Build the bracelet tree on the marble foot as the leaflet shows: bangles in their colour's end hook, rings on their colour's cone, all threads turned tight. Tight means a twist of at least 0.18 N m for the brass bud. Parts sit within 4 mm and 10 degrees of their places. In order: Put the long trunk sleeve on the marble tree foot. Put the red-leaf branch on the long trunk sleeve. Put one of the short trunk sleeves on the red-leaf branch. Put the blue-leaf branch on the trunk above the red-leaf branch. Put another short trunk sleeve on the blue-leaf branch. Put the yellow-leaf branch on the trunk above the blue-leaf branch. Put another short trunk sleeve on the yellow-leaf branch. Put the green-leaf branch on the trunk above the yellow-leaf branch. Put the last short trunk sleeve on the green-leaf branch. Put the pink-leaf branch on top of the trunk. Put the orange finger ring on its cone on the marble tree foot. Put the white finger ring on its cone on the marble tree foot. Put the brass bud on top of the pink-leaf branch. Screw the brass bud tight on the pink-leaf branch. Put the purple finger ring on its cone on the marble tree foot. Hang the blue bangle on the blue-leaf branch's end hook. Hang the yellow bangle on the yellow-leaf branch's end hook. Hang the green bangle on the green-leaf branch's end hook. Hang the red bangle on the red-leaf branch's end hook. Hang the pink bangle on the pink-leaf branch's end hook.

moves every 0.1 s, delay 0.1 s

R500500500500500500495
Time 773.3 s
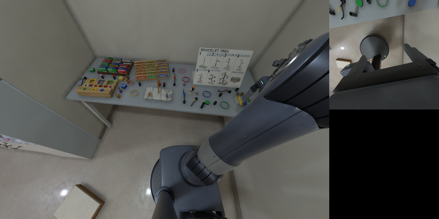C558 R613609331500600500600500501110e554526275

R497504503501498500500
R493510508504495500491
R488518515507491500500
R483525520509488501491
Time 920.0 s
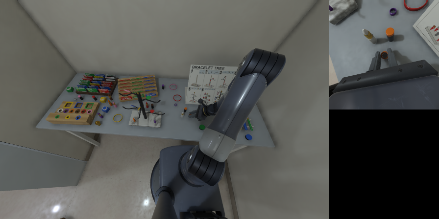C558 R548681352441577524538500593022e573555321

R493455499500503500500
R487451498500506500500
R482451496500509501500
R480452496500510501500
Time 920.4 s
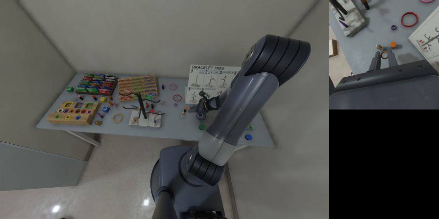C558 R544661352443577528544500590022e564541307

R479452497500510500500
R479451496500510500500
R480453496500510501500
R479451496501510501500
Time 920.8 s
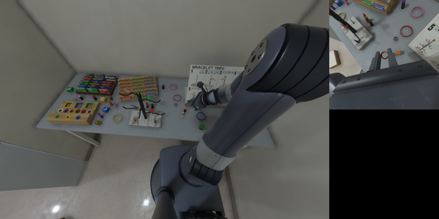C558 R534637350449577538560500580022e546526279

R480453497500510500500
R480452497500510500500
R479452497500510501500
R476455496500511501500
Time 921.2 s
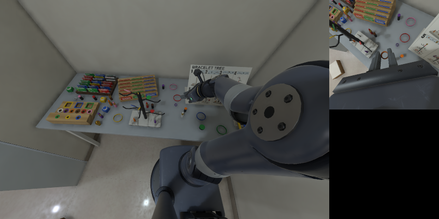C558 R526619349455577545570499572022e538524259

R472459495500511501500
R466464494500512501500
R461470492500513501500
R457479491500512501500
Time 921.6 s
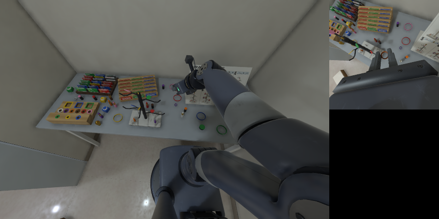C558 R510600346465577553583499556022e542527236

R455487491500511501500
R453494492500511501500
R452497491500510501500
R451499490500510501500
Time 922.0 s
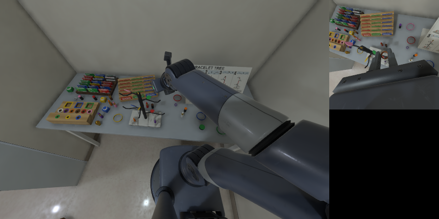C558 R492597343472577558590499544022e551527239

R450500490500511501500
R450500490500511501500
R450500490500510501500
R451502489499510501500
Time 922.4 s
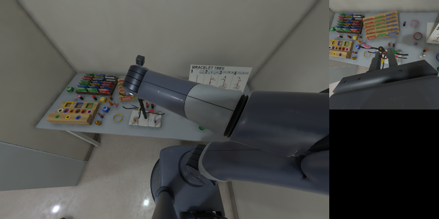C558 R470597338482576562596499529022e548524254

R452506489499511501500
R456515491500513501500
R460526492500514501500
R471537494500513500500
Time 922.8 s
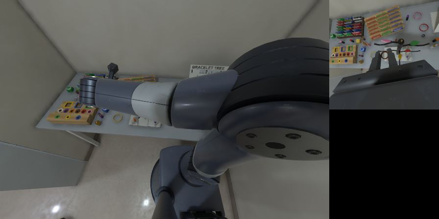C558 R447604333495577564600500508022e523525268

R483544496500512500500
R494549498500512501500
R500552499500511501500
R503553500500510501500
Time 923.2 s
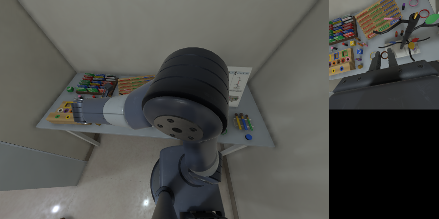C558 R443625332507576564599500490022e504531273

R503551501500510500500
R505552503500510500500
R505551506500510501500
R508549512499511501500
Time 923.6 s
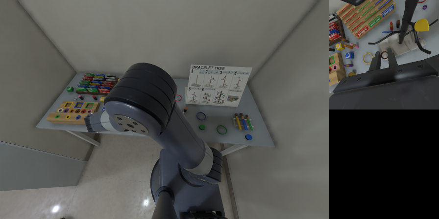C558 R444645333515576563597500476022e493538277

R510543517499510500500
R510534518500508500500
R509523516500506500500
R506513510
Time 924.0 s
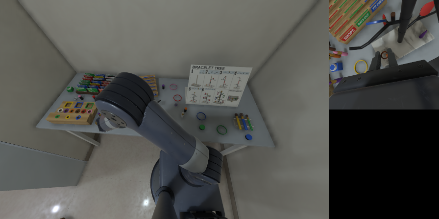C558 R448664341525577559592500462022e480550287

hold
R501499500
R501499500
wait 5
R502499500
hold
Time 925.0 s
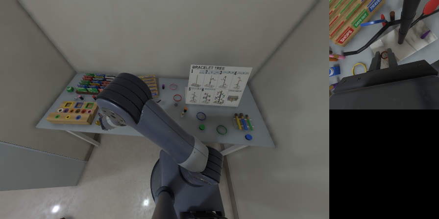C558 R449665342525577559592500461022e479551288

hold
hold
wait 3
R499505497501501500500
R498510495
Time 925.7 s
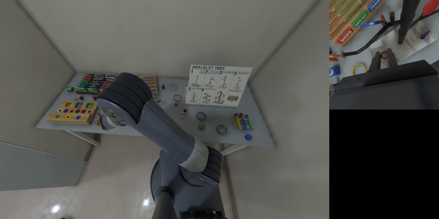C558 R449665342525577559592500461022e479551288

R499514496501501500500
R500515498
R501516499
R501516500
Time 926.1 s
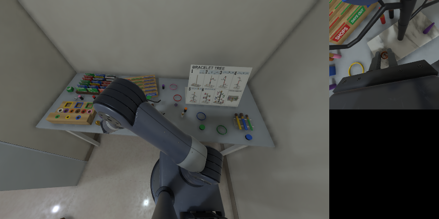C558 R448672341526576560592500460022e476555288

R501516500
R501514500
R501508500
hold
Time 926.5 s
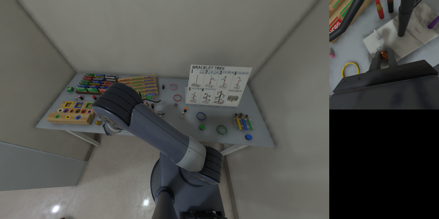C558 R448678341526576560592500460022e472560290

hold
R501499499500500500514
hold
hold
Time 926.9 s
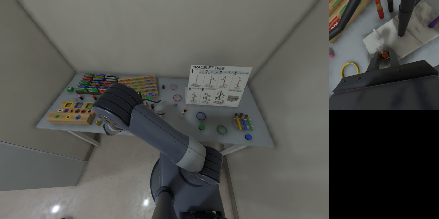C558 R448678341526576560592500460032e472560290

hold
R500498499
R498492494
R495484488
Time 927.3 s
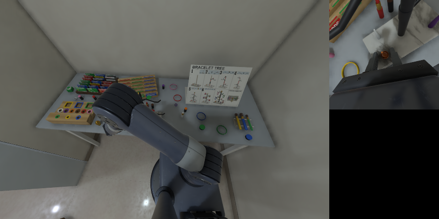C558 R448677339526576560592500460036e472559289

R494478484496504502500
R495477483492508503500
R497481486490510505500
R498486490490512506500
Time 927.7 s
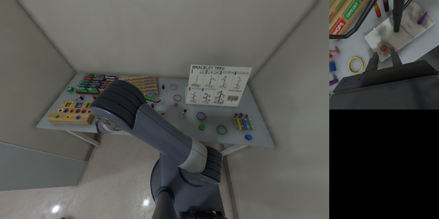C558 R445668333528582549587500451036e477552286

R498488493489512507500
R498488492489512507500
R498487492490512508500
R498487493490512509500
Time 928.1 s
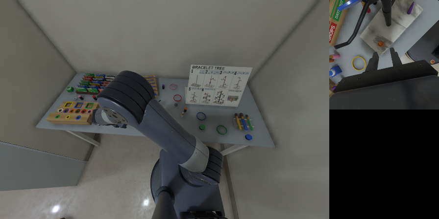C558 R444663329525592530577500436036e483548287

R498487493491512509500
R497487493491512509500
R497487493491512509500
R497487493492512509500
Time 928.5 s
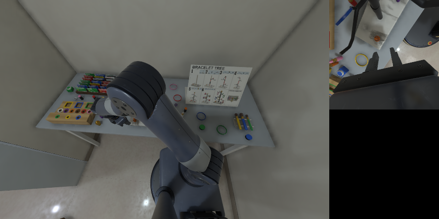C558 R442657326516598513563500423036e489544289

R497487493493512510500
R497488493493511510500
R498490495495509508500
R498492497496506506500
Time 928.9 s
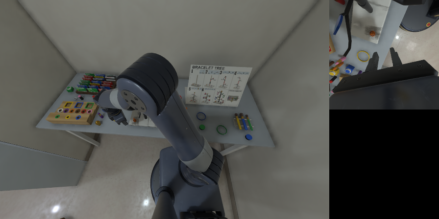C558 R440653324505600503551500414036e493541289

R499495498498503503500
hold
hold
hold
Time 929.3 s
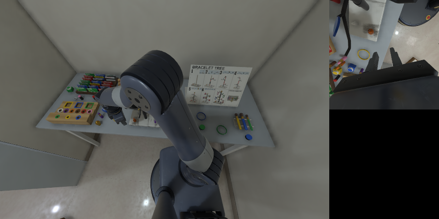C558 R440651323501600500548500412036e496539288

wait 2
B500504500
B499511500
B499520500
B499528500
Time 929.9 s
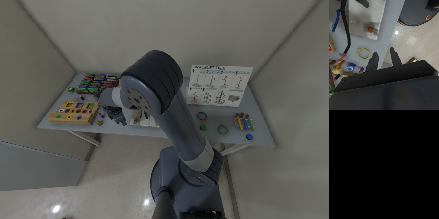C558 R439651323501600500548500412036e495539288

B499536500
B498542500
B497548500
B497553500
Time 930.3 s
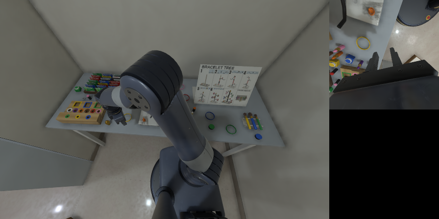C558 R440651323501600500548500412036e498539288

B497559501
B497563501
B497565500
B497567500
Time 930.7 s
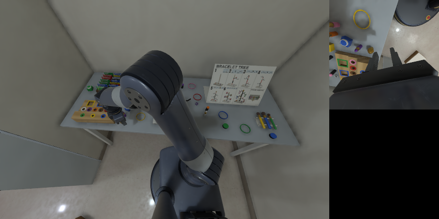C558 R440651323501600500548500412036e495539288

B497570500
B497569500
R502499500 B497568500
B497567501
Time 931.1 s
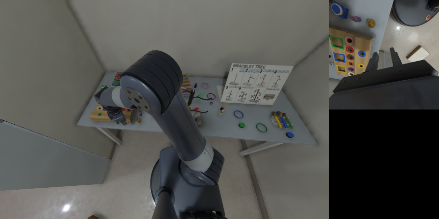C558 R440651323501600500548500412036e499539289

B497565501
B497561500
B497557500
B498551500
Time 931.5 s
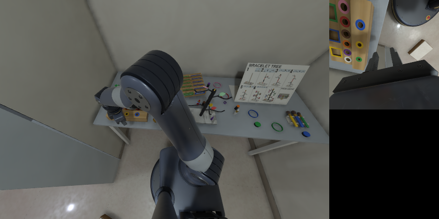C558 R440651323501600500548500412036e496539288

B498545500
B498539500
B498532500
B499526500
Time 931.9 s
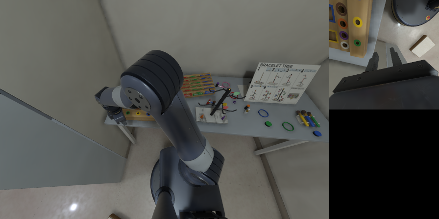C558 R440651323501600500548500412036e498539288

B499517500
B500509500
hold
hold
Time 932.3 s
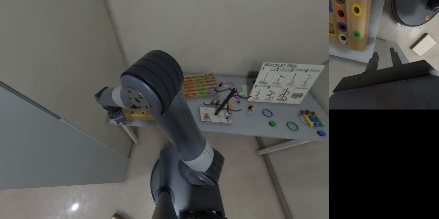C558 R440651323501600500548500412036e496539288

hold
hold
R501501511499503503500
R501502524497506506500
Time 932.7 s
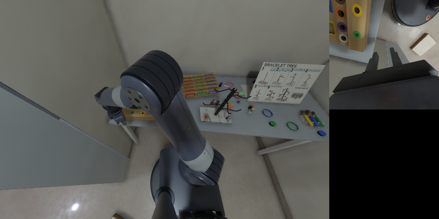C558 R440651325500600500546500411036e496540290

R502504537496509508500
R501505545496511510500
R501507550496512512500
R501507552496512513500
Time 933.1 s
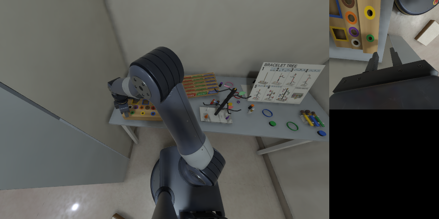C558 R440654344484599495531500405036e498544301

R502508552497513514500
R502510553497513514500
R501512551498513513500
R501514551499513513503
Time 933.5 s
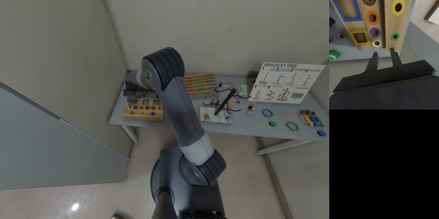C558 R440659367464593495512499401036e501552315

R501515550500512514500
R501516551501513514504
R501516549501513513500
R501516547501512512500
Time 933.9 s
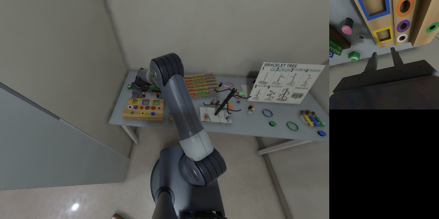C558 R441665387447585503495500400040e503561325

R501513537501509510500
R502509527502507508500
R501504513
R500500503501501501500
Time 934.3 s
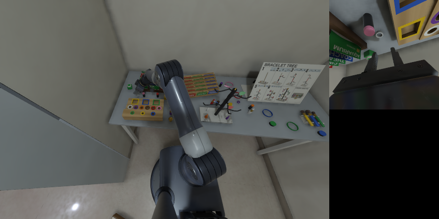C558 R441671402437577511483500402040e506573335

R500499500500501501500
hold
hold
hold
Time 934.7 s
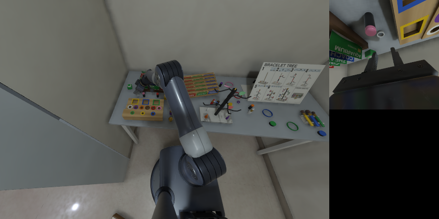C558 R441671403437577511482500402040e506573335

hold
hold
R501498499
R501498498
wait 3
R502506499
